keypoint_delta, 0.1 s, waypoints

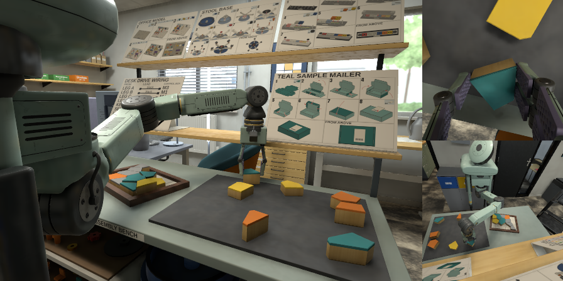R 142 242 783, 0 100 0, -98 0 18, 54. Base. Camera 310, 0 18 98, 100 -1 0

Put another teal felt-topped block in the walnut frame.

R476463506490500503508500500 B500500500
